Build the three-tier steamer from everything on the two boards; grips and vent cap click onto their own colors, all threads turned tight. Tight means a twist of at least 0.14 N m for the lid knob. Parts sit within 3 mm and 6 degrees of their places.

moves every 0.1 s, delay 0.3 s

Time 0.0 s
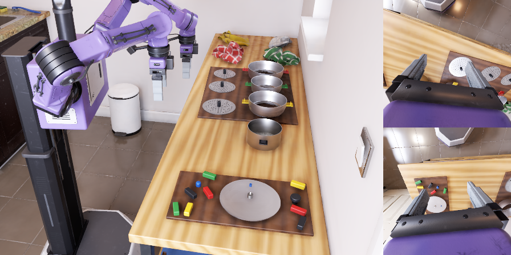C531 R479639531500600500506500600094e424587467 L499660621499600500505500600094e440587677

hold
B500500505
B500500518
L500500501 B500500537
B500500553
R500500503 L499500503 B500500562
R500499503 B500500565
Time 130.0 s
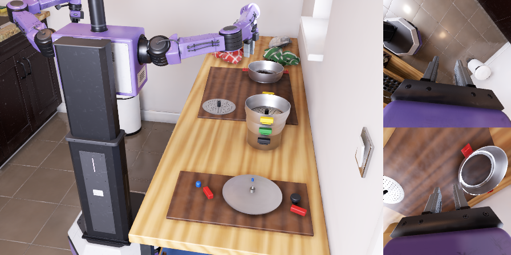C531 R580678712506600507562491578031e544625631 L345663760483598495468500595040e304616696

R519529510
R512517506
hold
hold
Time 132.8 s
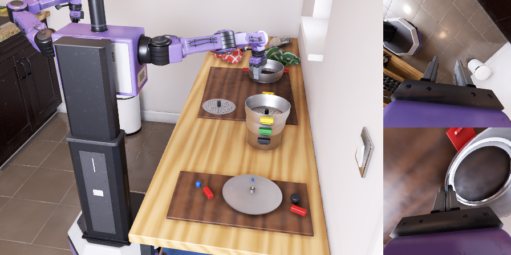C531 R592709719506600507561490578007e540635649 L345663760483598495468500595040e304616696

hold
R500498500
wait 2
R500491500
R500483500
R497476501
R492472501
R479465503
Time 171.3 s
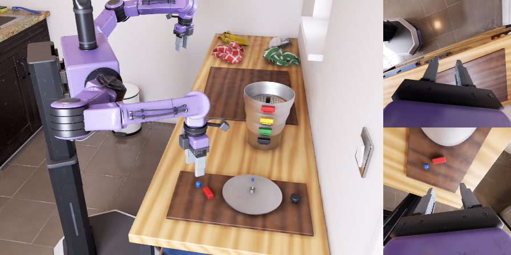C531 R507680483500600500539500408060e430617451 L492663702487598511565500576040e416616704

R503506503
R509518508
R514530514
R519541518
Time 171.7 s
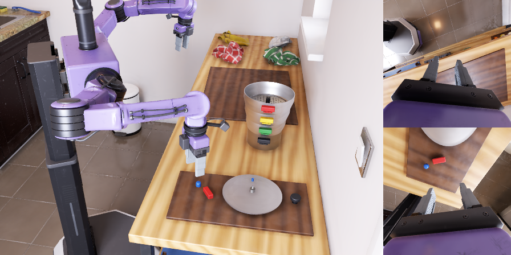C531 R507680483500600500539500408060e430617451 L492663702487598511565500576040e416616704

R521546520500501500500
R521545519
R519539517
R513527512
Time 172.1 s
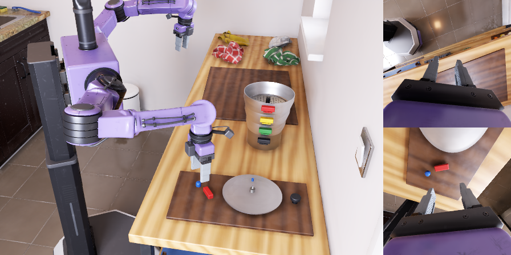C531 R513693489499600500539500408060e441622449 L492663702487598511565500576040e416616704

R507514507
R503505503
hold
hold
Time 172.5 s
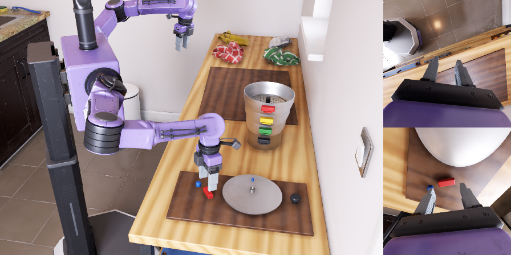C531 R518704493499600500538500408060e450627449 L492663702487598511565500576040e416616704

hold
R500509500501500498500
R500517499
R499523499501500498500
R500523500e504500500
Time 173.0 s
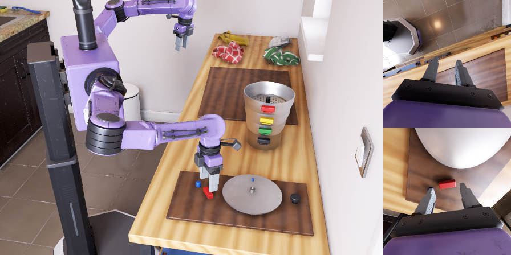C531 R518704493500600500538500408060e450627449 L492663702487598511565500576040e416616704

R500520500
R500514500
R500508500
hold
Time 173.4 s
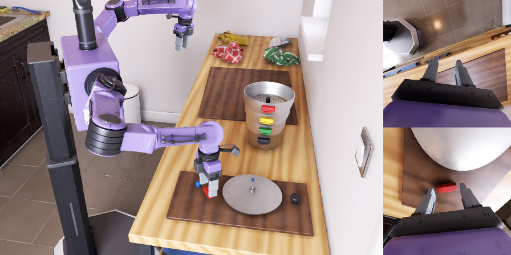C531 R518710493502600501538500408060e451628449 L492663702487598511565500576040e416616704

hold
R500500500500500499460
R500500500500500499460
R500500500500500500460
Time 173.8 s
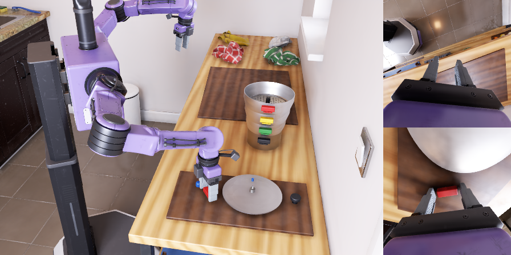C531 R518714493502600501538500408060e452628450 L492663702487598511565500576040e416616704

R500500500500500500490
R501500500500500500490
R501500500500500500490
hold
